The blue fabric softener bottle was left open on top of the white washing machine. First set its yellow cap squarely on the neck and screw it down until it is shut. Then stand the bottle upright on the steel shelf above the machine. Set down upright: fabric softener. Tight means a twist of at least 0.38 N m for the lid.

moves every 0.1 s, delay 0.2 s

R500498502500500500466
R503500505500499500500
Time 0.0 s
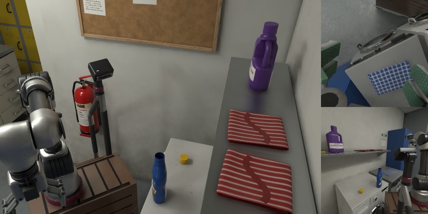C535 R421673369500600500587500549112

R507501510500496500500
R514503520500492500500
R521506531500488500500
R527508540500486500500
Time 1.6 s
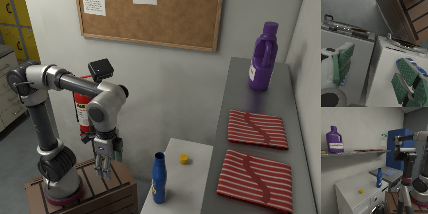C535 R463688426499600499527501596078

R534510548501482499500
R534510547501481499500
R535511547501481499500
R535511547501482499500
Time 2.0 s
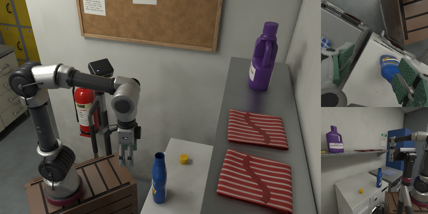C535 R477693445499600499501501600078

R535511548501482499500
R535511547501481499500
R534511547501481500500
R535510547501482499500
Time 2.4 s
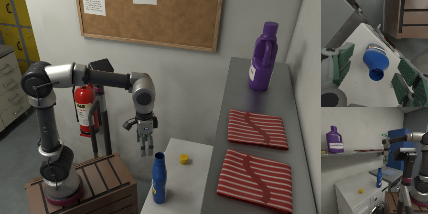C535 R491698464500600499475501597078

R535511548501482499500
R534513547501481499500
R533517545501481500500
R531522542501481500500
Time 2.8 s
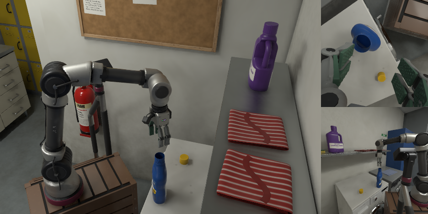C535 R507704486500600499448501585078

R529529540501482499500
R527534538501481499500
R526537537501481499500
R526538535501481499500
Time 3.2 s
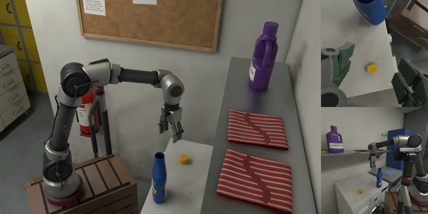C535 R518713500499600499429500571078

R525539535501481499500
R524540534501482499500
R522543531501484499500
R519546526501486499500
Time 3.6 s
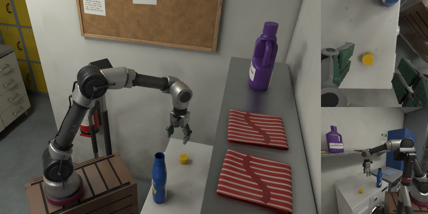C535 R528730515499600499413500549078

R515549521501488499500
R511550516501490499500
R508548512500492499500
R506539508500495499500
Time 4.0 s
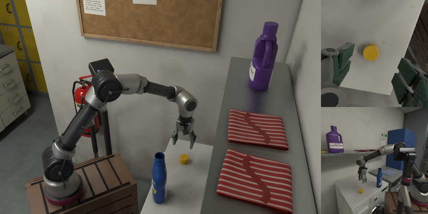C535 R535749525499600500405500531078

R504527505501497499500
R502514502501498499500
hold
R499500500
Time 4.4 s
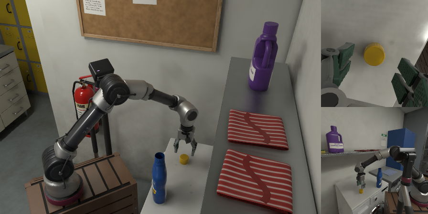C535 R538764528500600500403500525078

hold
hold
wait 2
R498496501
hold
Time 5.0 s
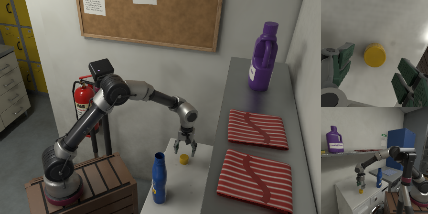C535 R538765528500600500403500524078

hold
hold
R499502500
R499507500
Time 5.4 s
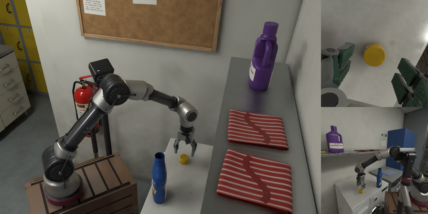C535 R538764528500600500403500524078

R498514501
R498519501
R499522501
R499522500
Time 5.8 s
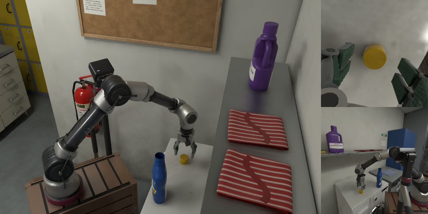C535 R538770528500600500403500524078

R499519500500500500500
R499515500
R499509501
R498506501
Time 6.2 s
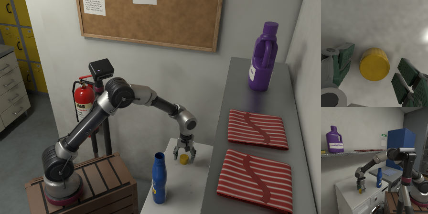C535 R538778528500600500403500524078

hold
hold
R499498500
R499498500500500500460
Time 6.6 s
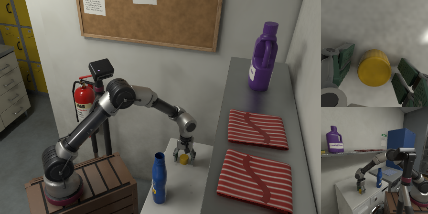C535 R538780528500600500403500524078

R499498500500500500460
R499499500500500500460
hold
R499498501500500500460
R499498501500500500460
R499498501500500500490
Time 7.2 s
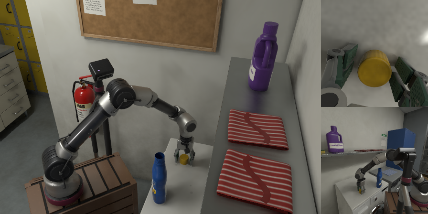C535 R538781528500600500403499524057

R499499500500500500490
R499498500500500499490
hold
hold
hold
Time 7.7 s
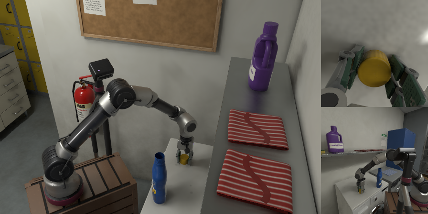C535 R538780528500600500403500524048

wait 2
R499493500500498500500
R498485500500497500500
R498473499500494500500
R497464498499491500500
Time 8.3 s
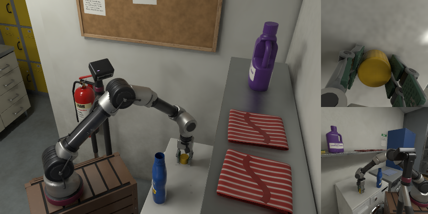C535 R538779528500600500403500523048

R495455494500488500500
R493450491500486500500
R491446487500484501500
R489444485499483501500
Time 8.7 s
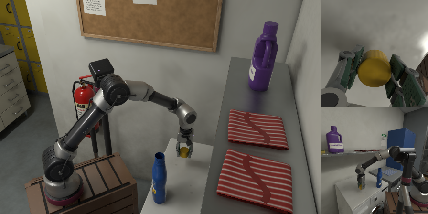C535 R537764526500600500400500509048

R488444483499483501500
R488444483500483500500
R488444483500483500500
R488444483500483501500
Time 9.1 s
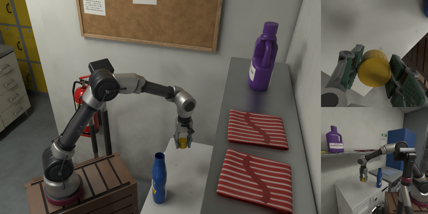C535 R533742520500600500401500485048

R486448481499484501500
R482455478499484501500
R475465472500484500500
R469474467500484500500
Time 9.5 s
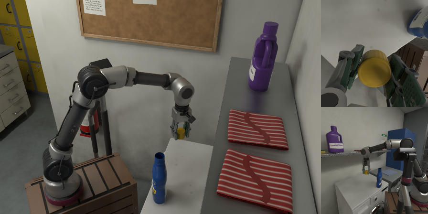C535 R528720512500600500407500463048

R463483463500485500500
R460489460499485501500
R459491459499485501500
R460492460499486501500
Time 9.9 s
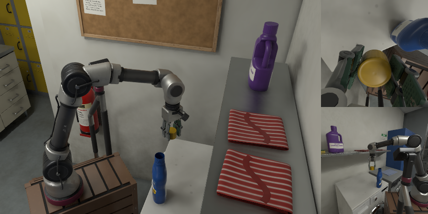C535 R515711498501600501418501443048

R464494463499487500500
R470496468499489500500
R479498478499492501500
R487499487499495501500
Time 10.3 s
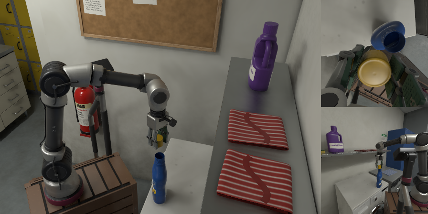C535 R501709482501600501431501428048

R494500494499497501500
hold
hold
hold
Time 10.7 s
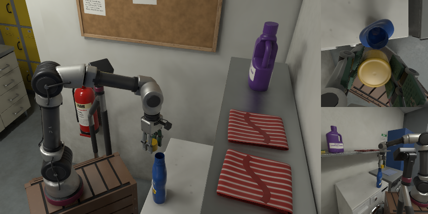C535 R496709477500600500436500423048

hold
hold
hold
R500499502
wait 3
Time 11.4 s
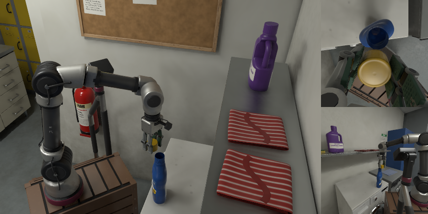C535 R496709477500600500436500423048

R503499499
R507501496
R513504491
R517506489500500499500
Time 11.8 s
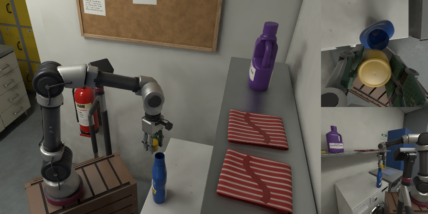C535 R498709476500600500436500423048

R516508490
R510509494
R504510497
R500510500
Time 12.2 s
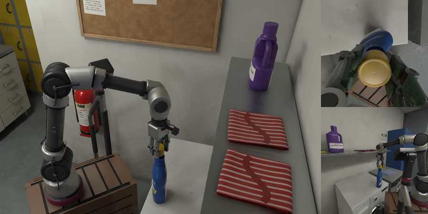C535 R504713472500600500436500423048

R499512501
R499512501
R499513501
R499512501
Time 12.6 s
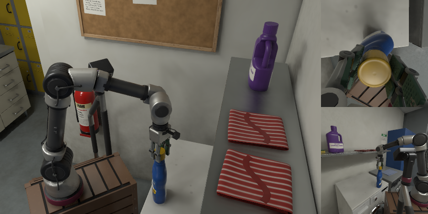C535 R505718472500600500436500423048

R499510501
R499506501
hold
hold
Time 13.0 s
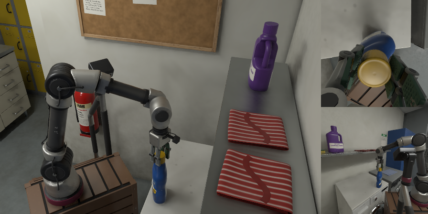C535 R505722472500600500436500423048

R499501501500500500510
R499499501500500500512
hold
hold
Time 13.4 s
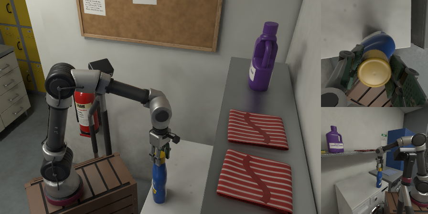C535 R505722472500600500436500423048

hold
hold
hold
R499496501
